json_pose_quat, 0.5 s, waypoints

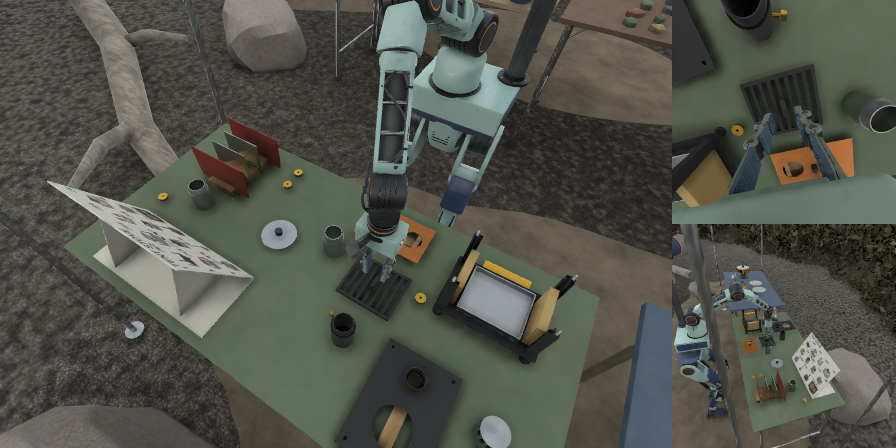R 593 75 86, -1 1 -100, 0 -100 -1, 36. Base. Camera 1024 240 866, -50 -33 -80, -55 84 0
{"arm": {"position": [0.593, 0.075, 0.086], "rotation": [0.007, -1.000, 0.000, 0.003], "gripper": 0.036}, "base": [0.000, 0.000, 0.000]}

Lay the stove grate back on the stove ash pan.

{"arm": {"position": [0.593, 0.075, 0.032], "rotation": [0.003, -1.000, 0.000, 0.005]}}
